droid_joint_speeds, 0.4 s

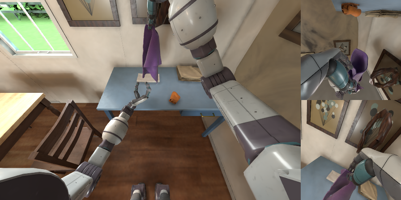R joints 76 13 -34 100 30 -106 43, 749 -3 1391, 18 14 -97, 98 1 18, 2, tips 26 50 152, 29 74 155, 6 71 154. L joints 18 14 -21 81 -18 58 -84, 677 61 1044, 54 -3 84, 6 100 0, 40, tips 21 -27 153, 30 -88 155, 6 -88 155. Torso joints 568. Base. Head 0 50. Camera 104 0 1544, 64 0 -77, 0 -100 0

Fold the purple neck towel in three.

[0.00, 0.00, 0.00, 0.00, 0.00, 0.00, 0.00, 1.00, 0.000, 0.000, 0.000, 0.000, 0.000, 0.000, 0.000, 0.000, 0.000, 0.05, 0.00, -0.01, 0.01, -0.01, -0.02, 0.03, 0.66, 0.000, 0.000, 0.000, 0.000, 0.000, 0.000, 0.000, 0.000, 0.000, 0.000, 0.000, 0.000, 0.000, 0.00, 0.00]
